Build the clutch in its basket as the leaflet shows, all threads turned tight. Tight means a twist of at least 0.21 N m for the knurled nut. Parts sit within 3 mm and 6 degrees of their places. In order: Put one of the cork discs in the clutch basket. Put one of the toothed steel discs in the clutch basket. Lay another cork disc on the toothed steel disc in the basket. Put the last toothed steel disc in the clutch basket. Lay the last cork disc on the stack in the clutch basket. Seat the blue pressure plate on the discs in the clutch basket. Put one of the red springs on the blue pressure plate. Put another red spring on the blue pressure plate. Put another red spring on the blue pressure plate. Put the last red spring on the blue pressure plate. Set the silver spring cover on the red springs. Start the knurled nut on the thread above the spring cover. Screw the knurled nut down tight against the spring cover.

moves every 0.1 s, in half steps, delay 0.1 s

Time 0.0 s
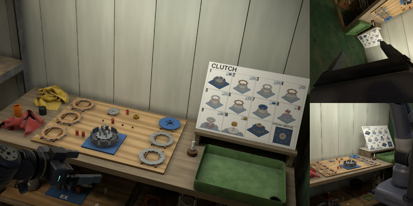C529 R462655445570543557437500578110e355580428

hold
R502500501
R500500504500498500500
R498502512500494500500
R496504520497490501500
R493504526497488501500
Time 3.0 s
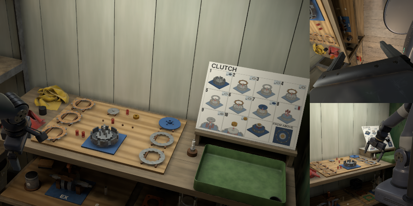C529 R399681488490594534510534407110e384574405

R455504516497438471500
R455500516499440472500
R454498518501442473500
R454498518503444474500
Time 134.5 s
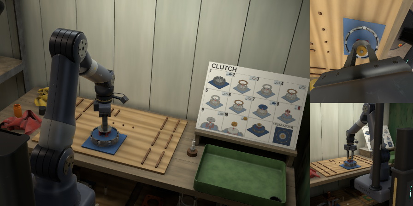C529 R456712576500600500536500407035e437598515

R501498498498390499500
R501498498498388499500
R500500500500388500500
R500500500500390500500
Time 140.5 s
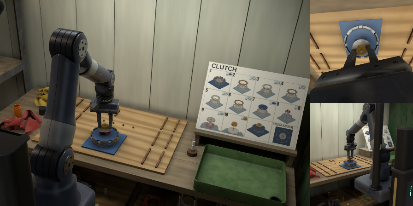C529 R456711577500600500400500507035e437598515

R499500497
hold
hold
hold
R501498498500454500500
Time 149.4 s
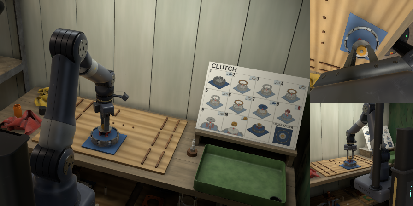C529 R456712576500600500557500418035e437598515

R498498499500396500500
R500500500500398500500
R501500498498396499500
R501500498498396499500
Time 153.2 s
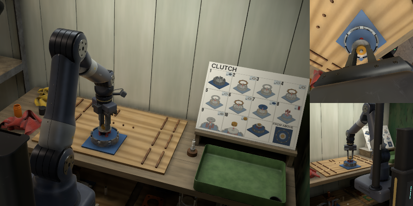C529 R456712576501600499555499417029e437598515

R502498501504606502500
R502498501504604502500
R503498499502592501500
R503498499502572501500
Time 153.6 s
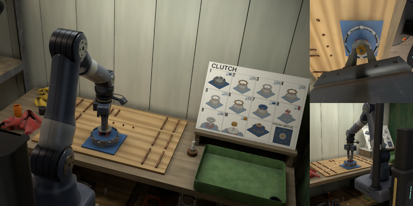C529 R456712576500600500482500402029e437598515

R503498499503558499500
R500498500501550498500
R500498500500542500500
R500498500502532501500
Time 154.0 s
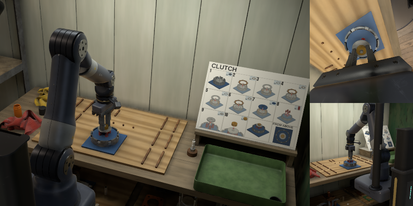C529 R456712576501600500444500417029e437598515

R502498501502518501500
hold
hold
R500498500500540500500
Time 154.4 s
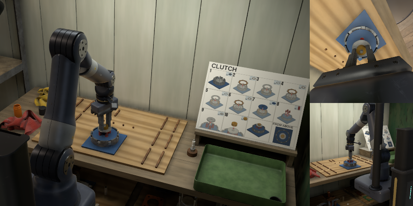C529 R456712576500600500435500424028e437598515

R500498500500576500500
R500498500502582501500
R502498501502570501500
R502498501502560501500
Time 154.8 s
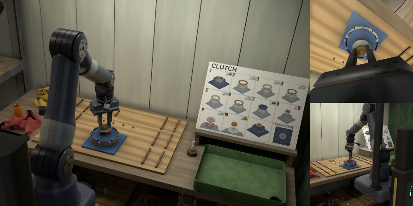C529 R456712576500600500407500462028e437598515

R502498501500550500500
R502498501501542498500
R502498501501532498500
R501498498500518500500
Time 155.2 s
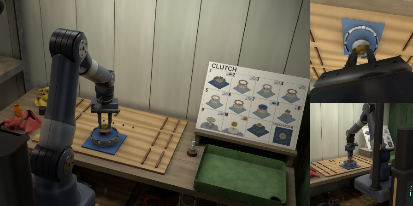C529 R456712576500600500400500495029e437598515

R501498498500508500500
hold
hold
R501498498500502500511
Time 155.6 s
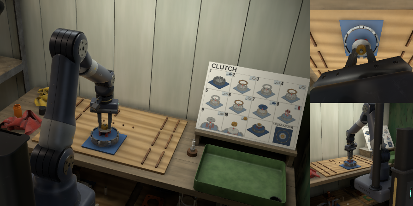C529 R456712577500600500400500500029e437598515

hold
hold
hold
R501492498
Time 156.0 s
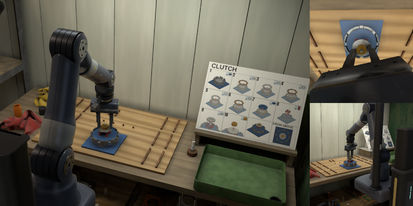C529 R456711576500600500400500501040e437598515

R501478498
R498460495
R497444489
R494440478505500498530
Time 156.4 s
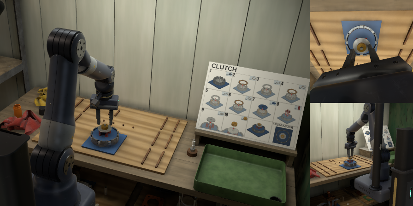C529 R456704576500600500400500501040e436596510

R491450470515500494500
R487462457523500492500
R481468442527500492500
R480468432530500491500
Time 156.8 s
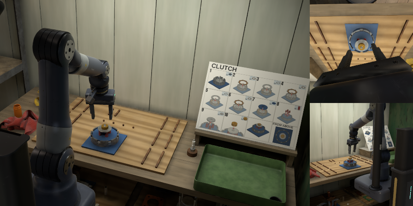C529 R452694565506598518400506502070e429591489

R479468429530500491500
R482472438527500492500
R486482458519500494500
R492490477509500496500
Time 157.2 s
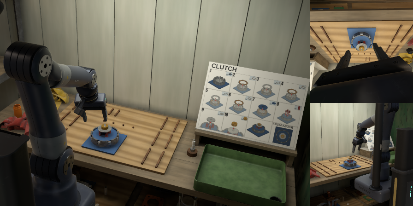C529 R449689554511593535401510503070e421593463

hold
R501498498500500500500
hold
hold
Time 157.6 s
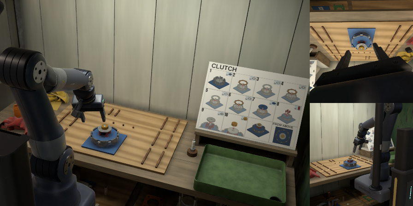C529 R449688553511593536401511503070e421594460

hold
hold
hold
hold
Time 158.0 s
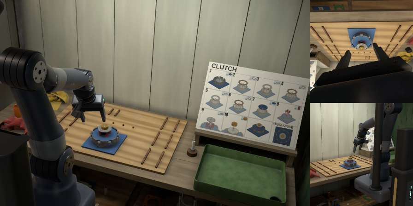C529 R449688553511593536401511503070e421594461

hold
hold
hold
hold
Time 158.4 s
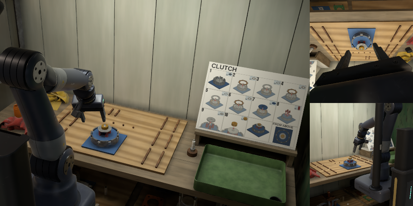C529 R449688553511593536401511503070e421594461

done
